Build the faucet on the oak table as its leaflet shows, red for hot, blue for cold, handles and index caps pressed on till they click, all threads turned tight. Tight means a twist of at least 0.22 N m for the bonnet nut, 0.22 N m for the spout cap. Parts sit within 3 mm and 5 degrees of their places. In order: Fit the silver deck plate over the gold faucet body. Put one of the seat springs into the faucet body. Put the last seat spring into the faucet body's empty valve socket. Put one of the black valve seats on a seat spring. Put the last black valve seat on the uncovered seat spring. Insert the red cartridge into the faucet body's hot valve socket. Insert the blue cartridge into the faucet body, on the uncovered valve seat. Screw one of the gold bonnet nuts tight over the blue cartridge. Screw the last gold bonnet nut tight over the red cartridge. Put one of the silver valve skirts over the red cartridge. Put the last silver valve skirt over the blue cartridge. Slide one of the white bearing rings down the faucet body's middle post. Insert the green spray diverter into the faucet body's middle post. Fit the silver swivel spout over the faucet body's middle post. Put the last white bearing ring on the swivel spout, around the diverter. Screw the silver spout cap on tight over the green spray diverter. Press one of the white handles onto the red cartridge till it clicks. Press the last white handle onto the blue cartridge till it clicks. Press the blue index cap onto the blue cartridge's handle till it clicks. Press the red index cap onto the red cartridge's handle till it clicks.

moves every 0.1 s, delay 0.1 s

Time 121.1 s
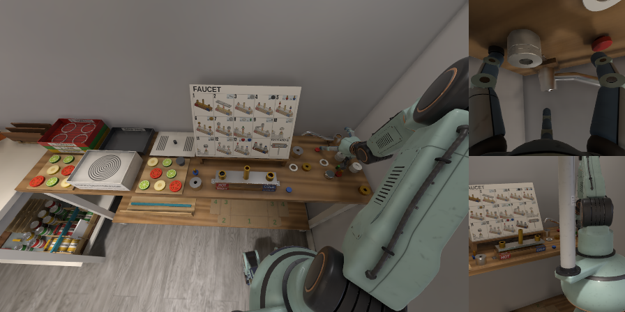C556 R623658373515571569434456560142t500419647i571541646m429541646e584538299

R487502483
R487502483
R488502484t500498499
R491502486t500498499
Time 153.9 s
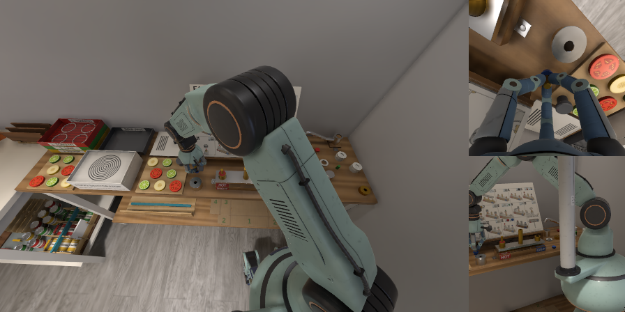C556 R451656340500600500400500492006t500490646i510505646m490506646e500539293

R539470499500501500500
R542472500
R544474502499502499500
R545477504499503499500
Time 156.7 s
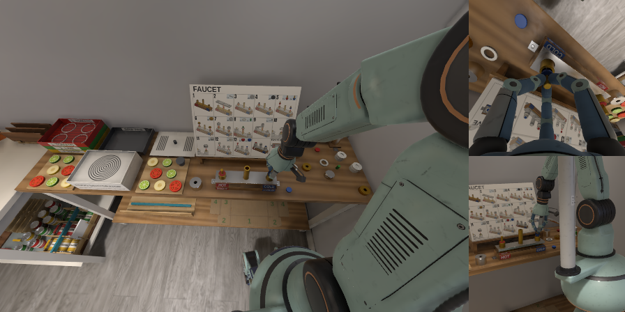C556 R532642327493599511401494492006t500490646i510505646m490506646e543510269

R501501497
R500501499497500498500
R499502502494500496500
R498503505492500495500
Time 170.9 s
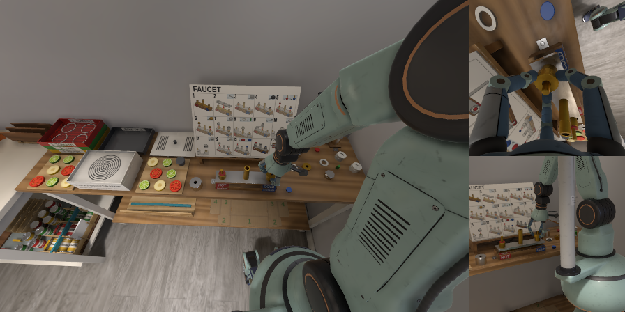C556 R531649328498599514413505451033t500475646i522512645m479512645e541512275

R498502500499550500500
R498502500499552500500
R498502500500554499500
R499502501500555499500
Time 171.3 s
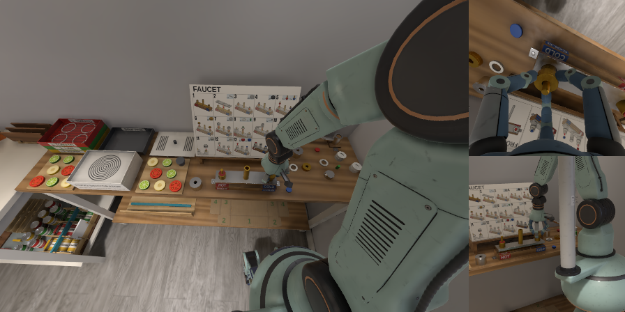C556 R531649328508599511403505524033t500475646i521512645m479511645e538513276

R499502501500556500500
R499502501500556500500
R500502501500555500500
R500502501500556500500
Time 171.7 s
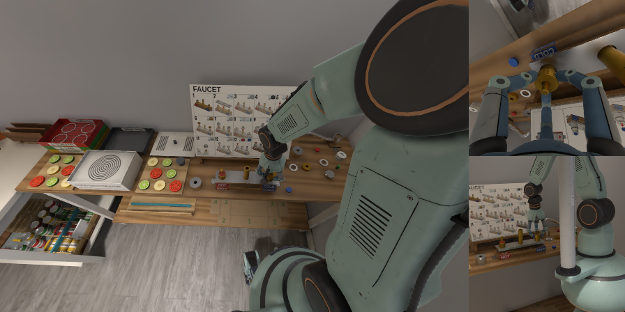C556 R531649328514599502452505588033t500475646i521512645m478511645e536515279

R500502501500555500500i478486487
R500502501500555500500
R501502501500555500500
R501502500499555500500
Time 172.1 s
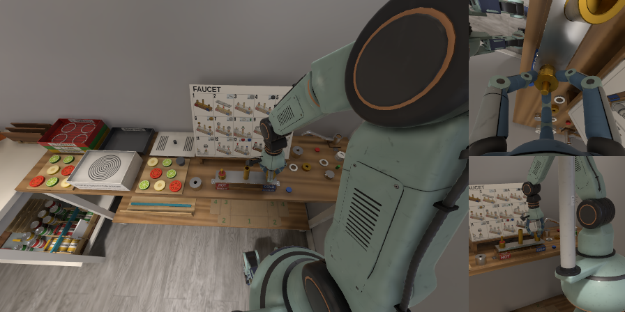C556 R531649328510599492532505595033t500475646i521512645m478512645e537517283

R501502500499555500500
R501502500500555499500
R501501499500556499500
R501501499500556500500
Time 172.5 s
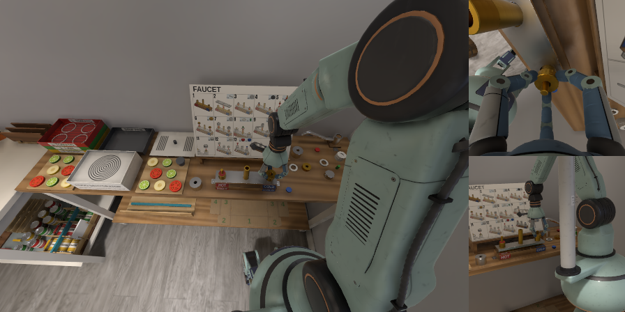C556 R531649328501599486591505541033t500475645i521512645m479512645e539518285

R500502499500556500500
R500502499500556499500
R500501498500556499500
R500502498500556500500
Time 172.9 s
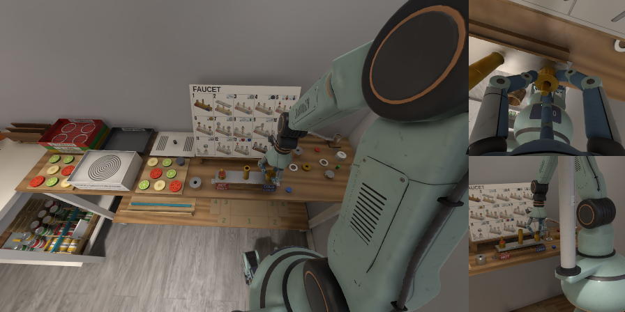C556 R531649328490599490592505461033t500476645i521512645m479512645e542517284

R500502498500552500500i477485486
R500501498500543500500
R499502499499530500500
R499502499499514500500
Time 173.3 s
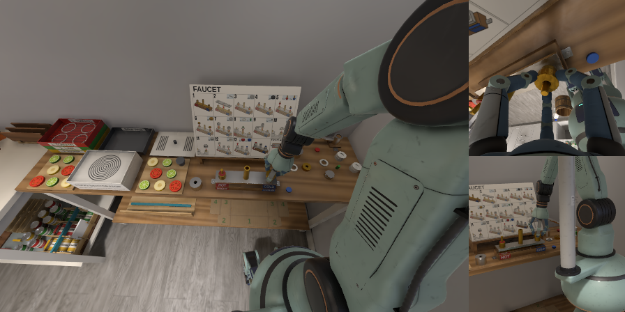C556 R532649328486599499545506411033t500475645i522511645m479512645e543515280

hold
R499501500500501499500
hold
hold
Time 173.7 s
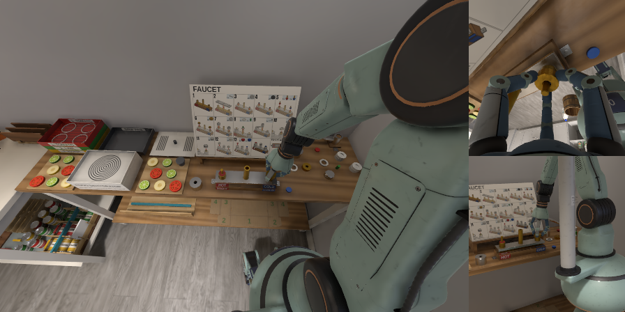C556 R532649328486599500538505408033t500475645i522511645m479512645e543515280

Ri476486486
Rt500511496i486492494m513491494
Rt500501500i499499500m501499500
Rt500498500i502501500m499501500
Rt500497500i503501500m497502500
hold
R500501499
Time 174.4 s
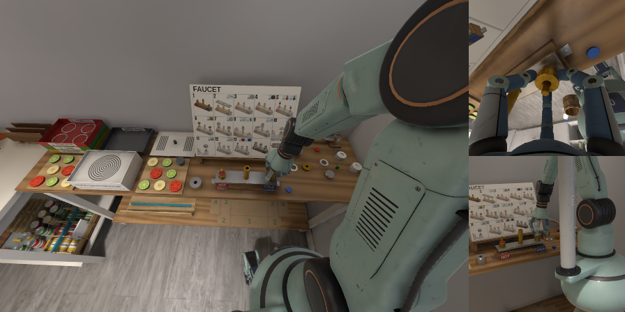C556 R532649328486599500538505408038t500473646i525513646m477514646e543515280

Rm499500500
R500500500m499500500
R500500500501494500500
R500500500502480500500i500501500
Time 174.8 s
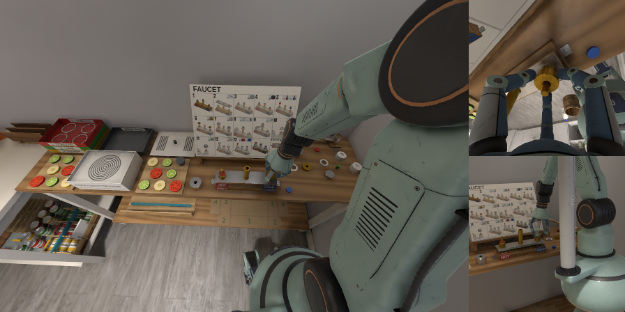C556 R532649328486599500538505408041t500472646i526513646m476514646e543515280

R500500500504466500500t500498500i501502500m499501500
R500500500506455500500
R500500500507449499500m498501500
R500501500507447499500m498500501
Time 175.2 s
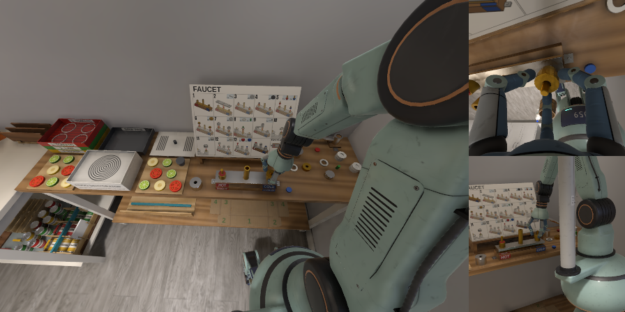C556 R532649328487599499576509435043t500470646i526515646m475515646e543515280

R499501500506446499500t500499501i501501501
R499500500506447499500m499500501
R500500500506446500500
R500500500505446500500
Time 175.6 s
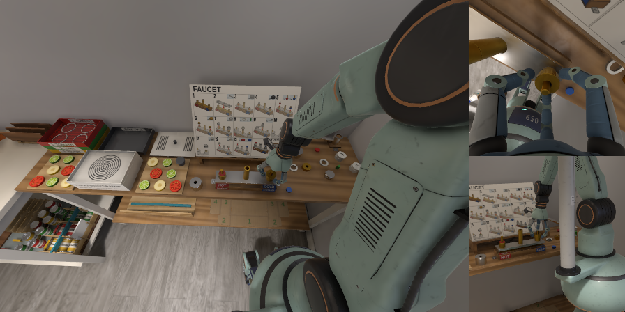C556 R531649328490599500599510510046t500469647i527516647m473515647e542515280

R500500500505446499500
R500500500505446499500
R500500500505446499500
R500501500504446499500
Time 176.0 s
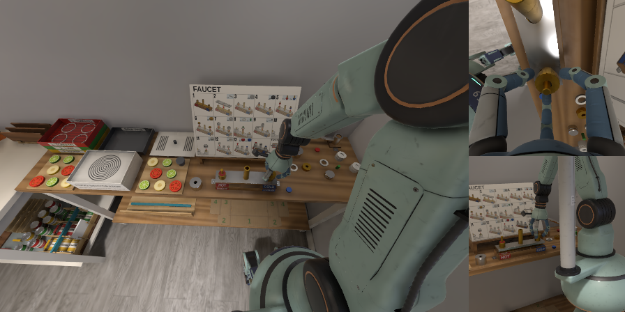C556 R531649328491600500560506580047t500469647i528516647m473515647e542515280

R500501500504447499500
R500500500504447500500
R499500500503446500500
R499500500503447499500
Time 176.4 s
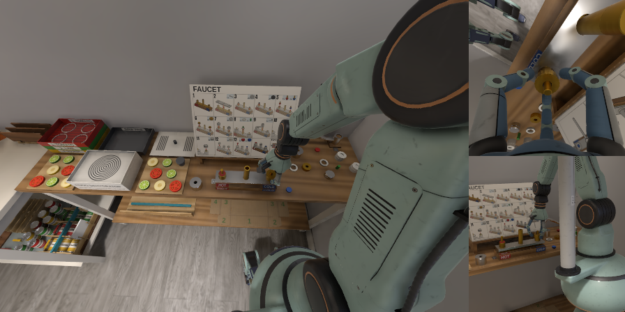C556 R531650328493600500483499598047t500469647i528516647m473515647e541515280

R500500500503447499500
R500500500503447499500
R500501500503446499500
R500501500502446499500
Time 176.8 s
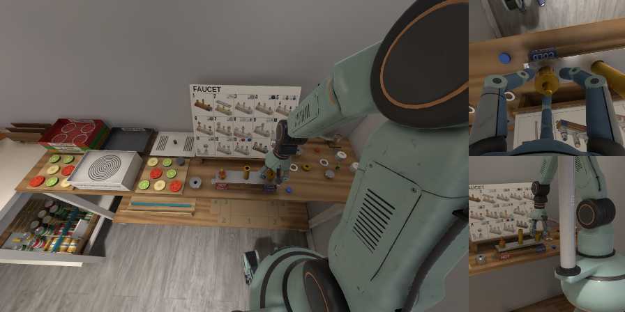C556 R531650328495600500417496556047t500469647i528516647m473515647e541515280

R500500500502446499500
R499500501502446499500
R499500500502446500500
R500500500501447500500
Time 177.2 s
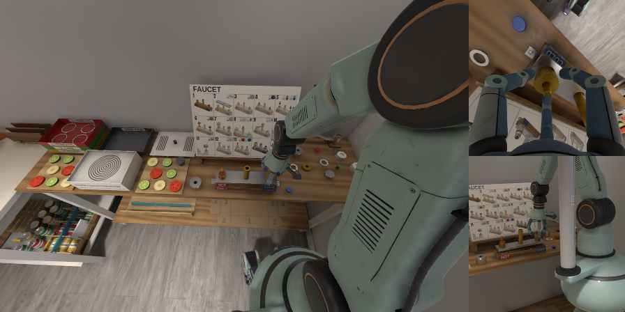C556 R531650328497600500403497477047t500469647i528516647m473515647e540515280

R500500500501446499500
R500500500501446499500
R500500500501450499500
R500500500500458499500
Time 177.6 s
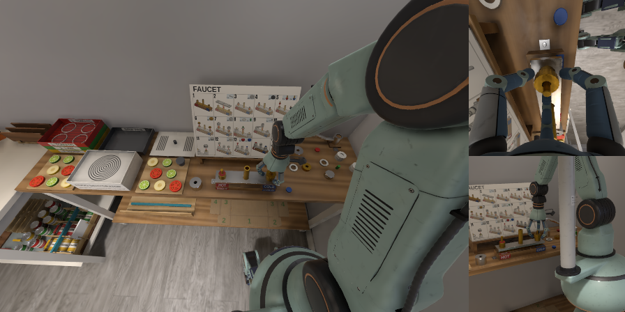C556 R531650328499600500450499414047t500469647i528516647m473515647e540515280

R500501500500470500500
R500501500500486500500
R500500500
hold
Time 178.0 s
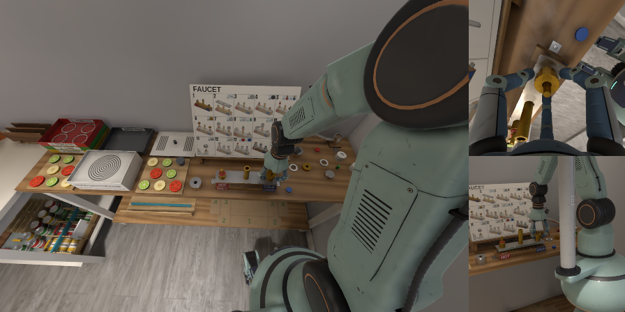C556 R531650328500600500493500400047t500469647i528516647m473515647e540515280

hold
Rt500506500i495497500m505498500
hold
Rt500506500i495497500m505498500
Rt500501500i495497500m505497500
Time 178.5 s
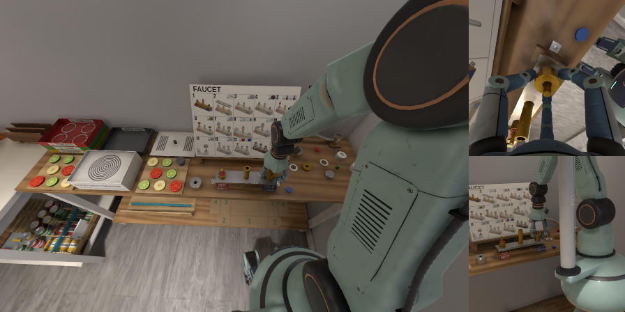C556 R531650328500600500493500400040t500473647i525514647m476514647e540515280

Ri499500500
Rt500506498i494497498m504497498
Rt500515494i484491492m514492493
Rt500519493i479488489m519489490
R500500500500506500500t500517493
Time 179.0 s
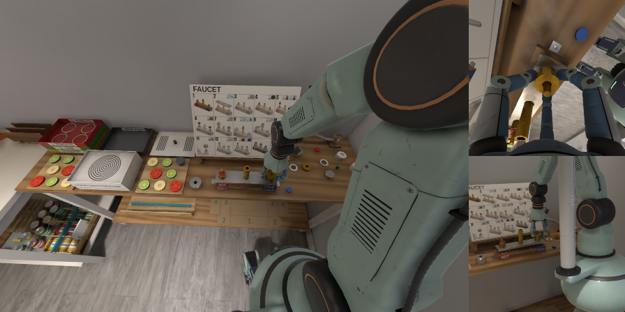C556 R531650328500600500492500400035t500474647i523513647m479513647e540515280

R500500500500520500500
R500500499500534500500
R500500499500545500500i480488490
R500500499500552499500t500517492i479487489m519488489
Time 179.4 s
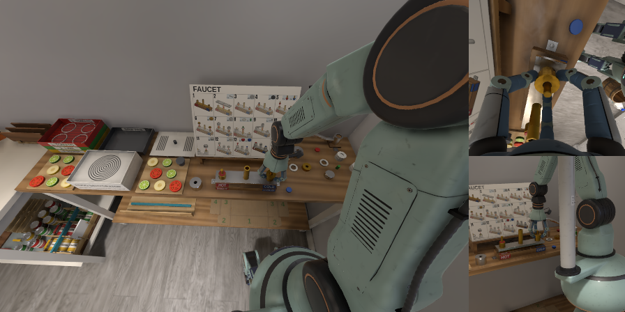C556 R531650328500600500465500406034t500475647i522513647m479513646e540515280

R500500499500555499500t500519491i477486487m522487487
R500500499500555500500t500522490i475485485m524486485
R500499499500553500500t500523489i473484484m525485485
R500499499500554499500
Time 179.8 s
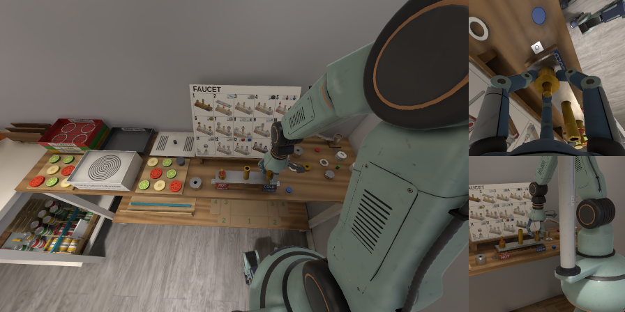C556 R531650328500600500409500459034t500475647i522512646m479512646e540515280

R500500499499554499500i474484485
R500499499500555500500
R500499499500555500500
R499500499500553500500
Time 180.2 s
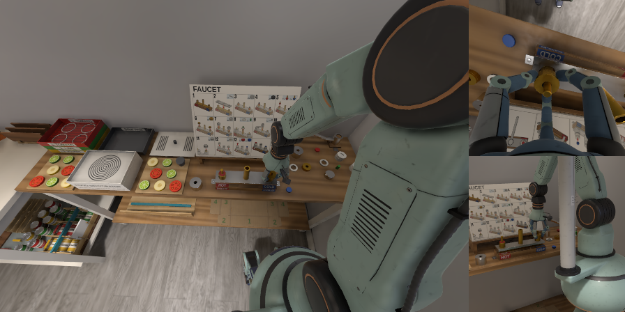C556 R531650328500600500408500539033t500475647i522513646m479512646e540515280

R499499499500553500500
R499499499500555500500
R499500499500555499500
R499499499500555499500
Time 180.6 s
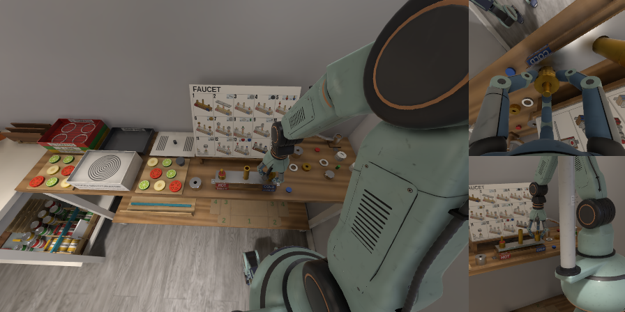C556 R531650328500600500464500593033t500475646i521513646m479512646e540515280

R499499499500554500500
R499500500500554500500
R499499500500553500500
R499499500500554500500
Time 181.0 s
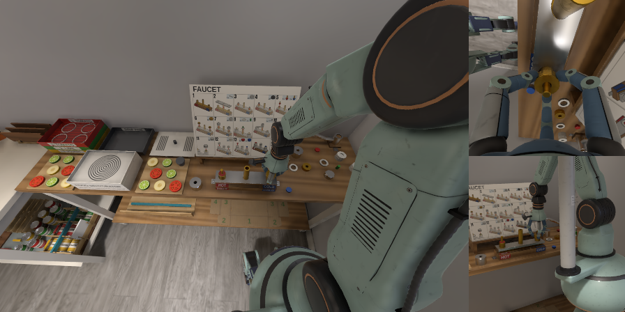C556 R531650328500600500544500590033t500475646i521513646m479512646e539516281

R499500500500554500500
R499499500500554499500
R499499500500555499500t500522490i475482485m526485485
R499500500500555500500
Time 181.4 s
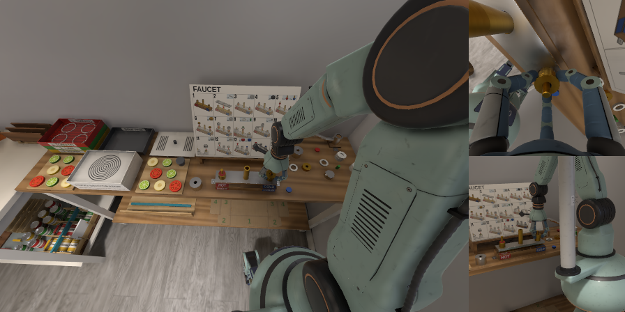C556 R531650328500600500595500530033t500475646i522513646m479512646e540516281

R499499500500555500500
R499499500500554499500
R499500500500553499500
R500500500500550500500
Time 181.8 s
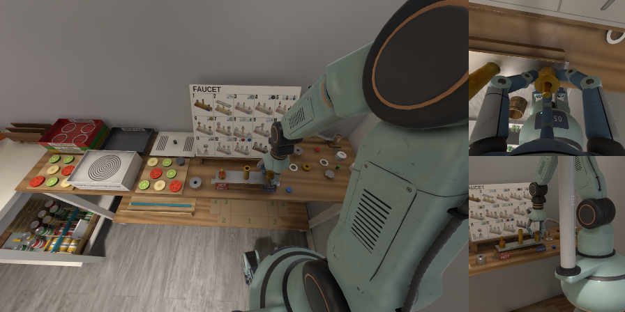C556 R531650328500600500587500450033t500476646i522512647m480513646e539516281

R500499500500542500500
R500499500500529500500
R500500500500514500500t500517493i479487489m519488490
Rt500516493i481488490m517489491
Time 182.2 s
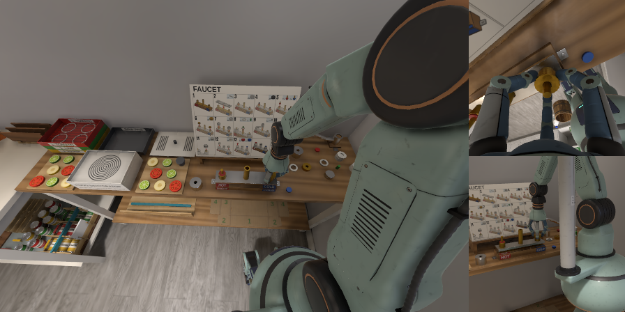C556 R531650328500600500542500409033t500475646i523512647m480513646e540516281

hold
R500499500500500500500
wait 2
Rt500509497i489493496m510493496
Rt500501500i499499500m501499500
Rt500498500i502501500m498501500
R500500500t500496500i503502500m497502500
Rt500495499i504502499m495503499
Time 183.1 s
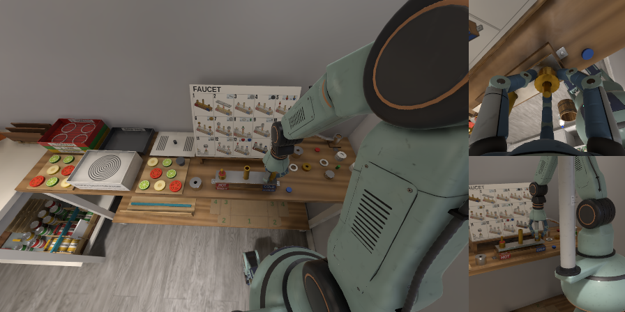C556 R531650328500600500539500408038t500473647i525513647m478514647e540515281

Ri503502500
Rt500498500i502502500m497501500
hold
R500500500500494500500i500501500
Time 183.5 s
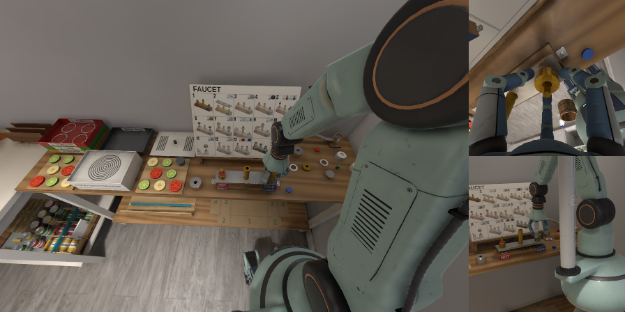C556 R531650328500600500539500408047t500468647i528515647m473516646e540515281

R500500500500480500500
R500500500500466500500
R500500500500455500500
R500500500500448501500
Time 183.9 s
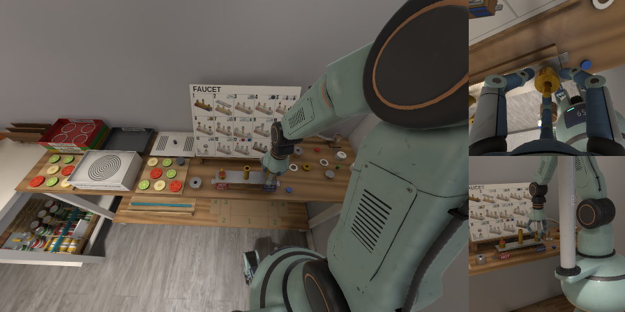C556 R531650328500600500569500428047t500468647i527516647m473516646e540515281

R500500500500447501500
R500500500500446500500
R500500500500446500500
R500500500500446501500
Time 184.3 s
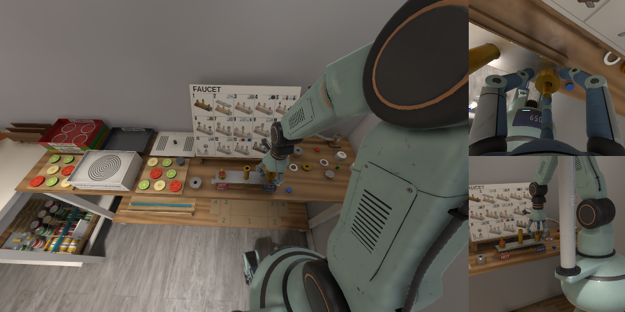C556 R531650328500600500600500500047t500468647i527516647m473516646e540515281

R500500500500446501500
R500500500500446500500
R500500500500446500500
R500500500500446501500
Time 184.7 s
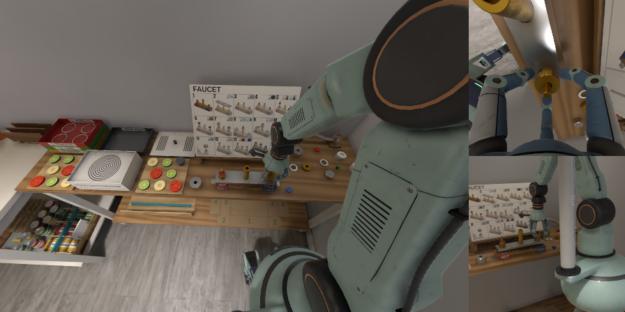C556 R531650328500600500568500573047t500468647i527516647m473516646e540515280

R500500500499446501500
R500500500500446500500
R500500501500446500500
R500500500500445500500
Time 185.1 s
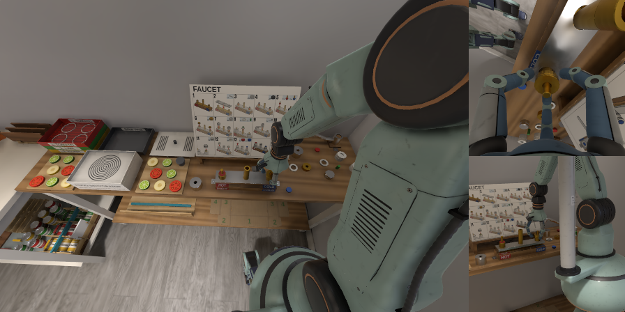C556 R531650328500600500494500600047t500468647i527516647m473516646e540515280

R500500500500446501500
R500500500500447501500
R500500500500447500500
R500500500500447500500
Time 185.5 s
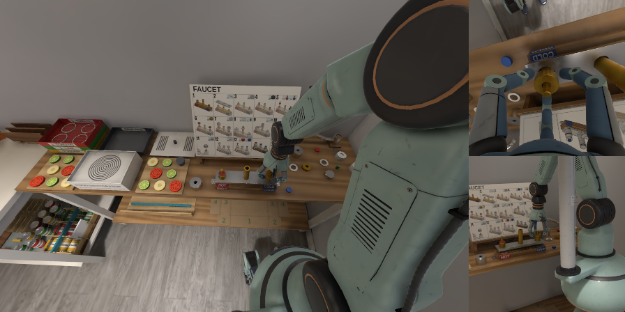C556 R531650328500600500423500563047t500468647i527516647m473516646e540515281

R500500500500447500500
R500500500500446500500
R500500500500445500500
R500500500500446501500
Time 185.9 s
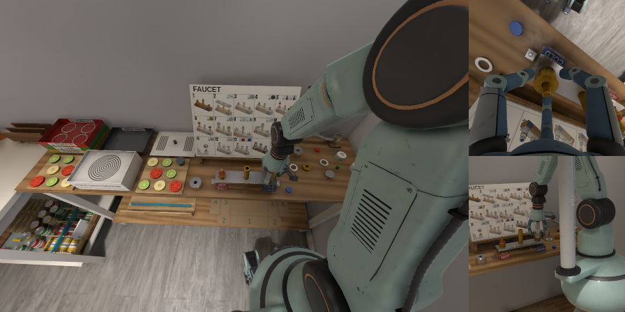C556 R531650328500600500401500487047t500468647i527516647m473516646e540515281

R500500500500447501500
R500500500500447500500
R500500500500445500500
R500500500500450500500
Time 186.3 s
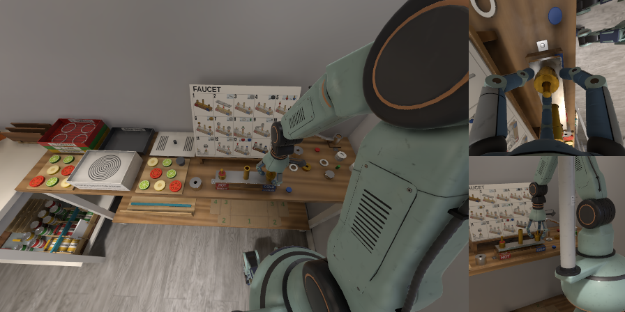C556 R531650328500600500441500419047t500468647i527516647m473516646e540515281

R500500500500458500500
R500500500500470501500
R500500500500486501500
R500500500500497500500
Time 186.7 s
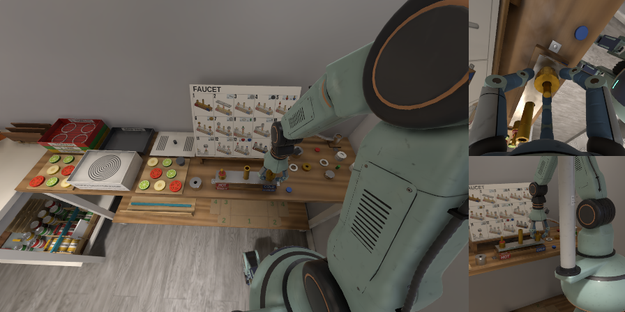C556 R531650328500600500492500400047t500468647i527516647m473516646e540515281

R500500500
hold
Rt500505500i495497500m504498500
hold
Rt500505500i495497500m504498500
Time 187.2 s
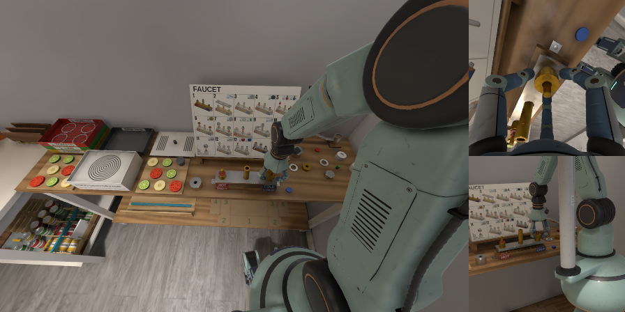C556 R531650328500600500492500400045t500469647i527516647m474515646e540515281

Rt500505500i495497500m504498500
Rt500500499i499500499m504498500
Rt500500499i500500499m504497500
Rt500509497i489493496m508495497
Rt500516494i480488491m516491492
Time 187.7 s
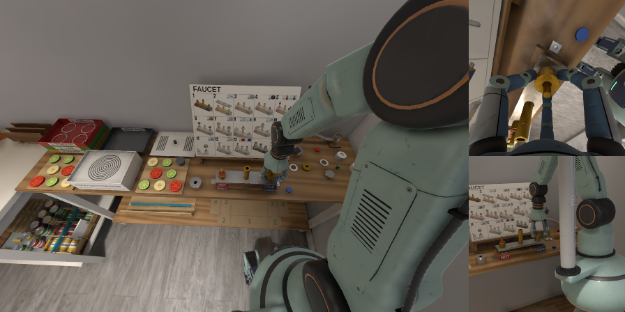C556 R531650328500600500492500400037t500473646i524514647m478513647e540515281

R500500500500506500500t500518493i478487489m518489490
R500500500500520500500
R500500500500534500500i480488490
R500500500500545499500
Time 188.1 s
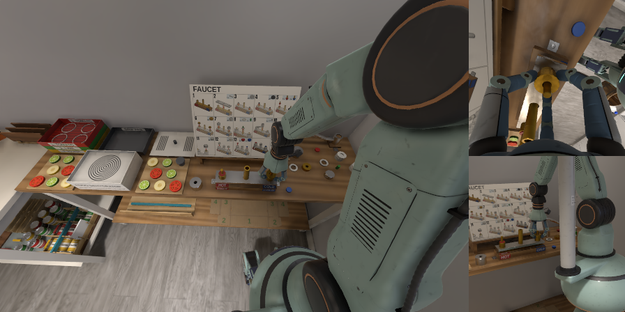C556 R531650328500600500473500404034t500475646i522513647m479512646e540516281

R500500500500552499500
R500500500500554500500t500518493i477487488m520488489
R500500499500554500500t500521491i475485486m522487487
R500500499500554499500t500523490i473484484m525485485
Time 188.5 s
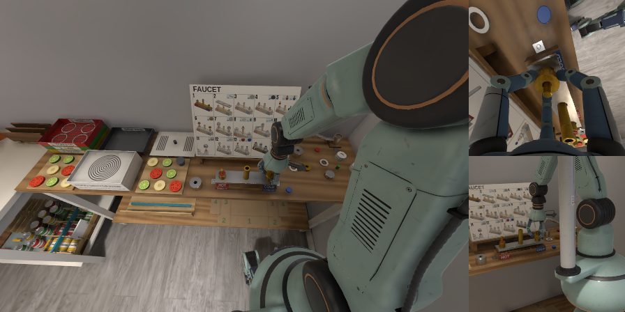C556 R531650328500600500413500451034t500475646i522513647m479512646e540516281

R500500499500554499500
R500500499500554500500
R500500499500554500500t500522490
R500500499500554500500
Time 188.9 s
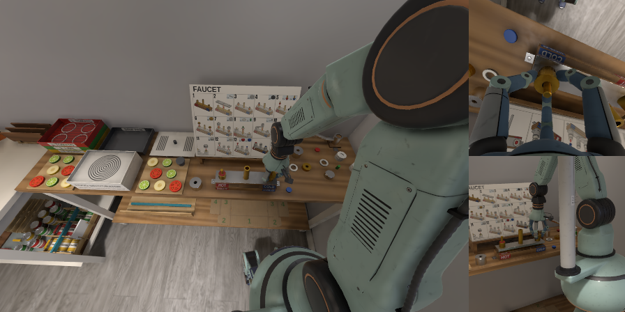C556 R531651328500600500404500529033t500475646i521513646m479512646e540516281

R499500499500553500500
R499500499499554500500
R499500499499554500500
R499500499500553499500
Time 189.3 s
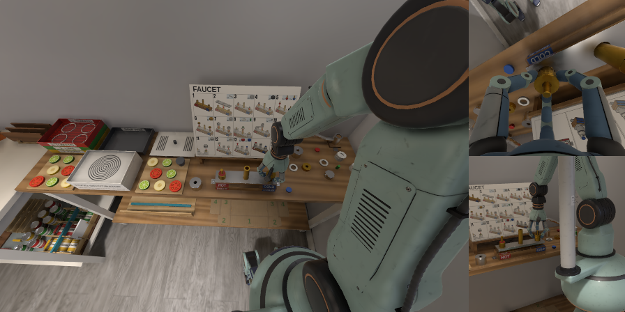C556 R531651328500600500456500590033t500475646i521513646m479512646e539516281

R499500499500554499500
R499500499500554500500
R499500499500555500500
R499500499500555500500i475482485m526486484
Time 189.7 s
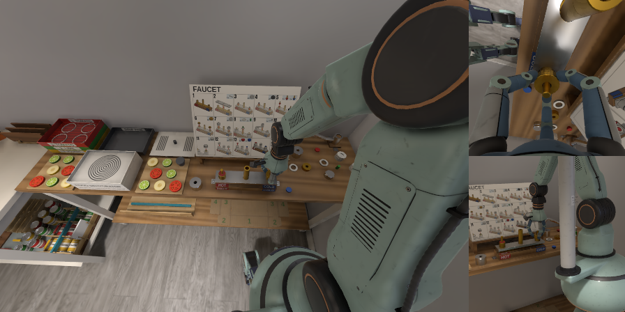C556 R531651328500600500534500594033t500475646i521513646m479512646e539516281

R499500500500555499500
R499500500500553499500
R499500500500553500500
R499500500500554500500
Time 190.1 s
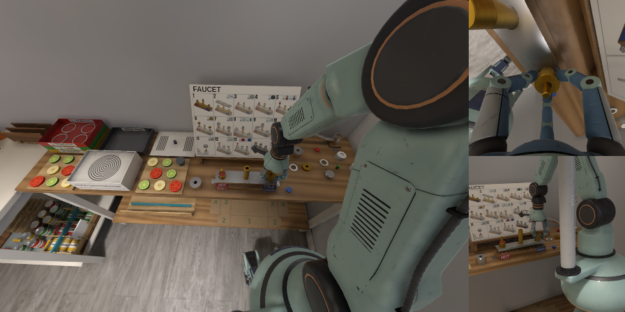C556 R531651328500600500592500539033t500475646i522513647m479513646e539516281

R499500500500555499500
R499500500500554499500
R499500500500554500500
R499500500500554500500
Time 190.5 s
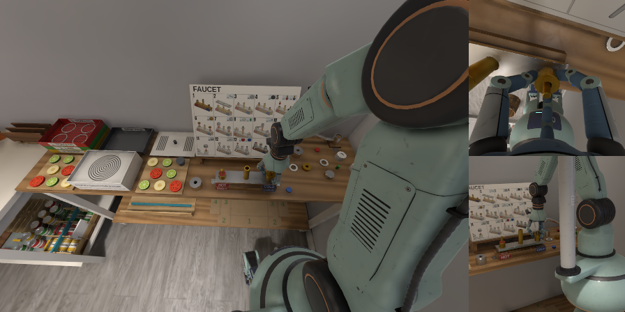C556 R531651328500600500591500460033t500475646i522512647m480513646e540516281

R500500500500550500500
R500500500500543499500
R500500500500529499500i473484484m524484484
R500500500500514500500t500517493i479487489m518487489
